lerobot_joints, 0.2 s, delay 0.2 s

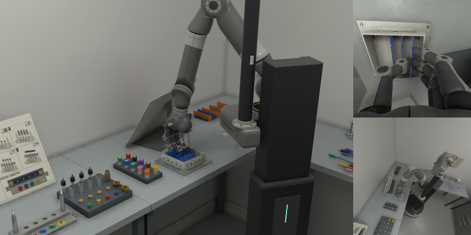R joints -67 30 -8 137 4 9 23, 268 320 59, 9 5 -99, 87 48 11, 0, tips 0 -11 175, 30 9 177, 0 9 177, -30 10 177. Torso joints 857. Camera -1583 871 976, 89 -26 -37, -28 -96 1
{"j1.pos": -67.1, "j2.pos": 30.3, "j3.pos": -8.2, "j4.pos": 136.8, "j5.pos": 3.6, "j6.pos": 9.3, "j7.pos": 22.8, "grip.pos": 0, "thumb_x.pos": 0.0, "thumb_y.pos": -11.0, "thumb_z.pos": 174.9, "index_x.pos": 30.3, "index_y.pos": 9.0, "index_z.pos": 177.3, "middle_x.pos": 0.0, "middle_y.pos": 9.3, "middle_z.pos": 177.2, "ring_x.pos": -30.3, "ring_y.pos": 9.6, "ring_z.pos": 177.5, "t1.pos": 856.5}

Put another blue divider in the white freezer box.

{"j1.pos": -66.6, "j2.pos": 31.5, "j3.pos": -7.7, "j4.pos": 136.6, "j5.pos": 4.1, "j6.pos": 8.0, "j7.pos": 23.1, "grip.pos": 0, "thumb_x.pos": 0.0, "thumb_y.pos": 3.4, "thumb_z.pos": 168.1, "index_x.pos": 30.3, "index_y.pos": 0.4, "index_z.pos": 173.8, "middle_x.pos": 0.0, "middle_y.pos": 2.3, "middle_z.pos": 174.7, "ring_x.pos": -30.3, "ring_y.pos": 1.4, "ring_z.pos": 174.1, "t1.pos": 856.5}
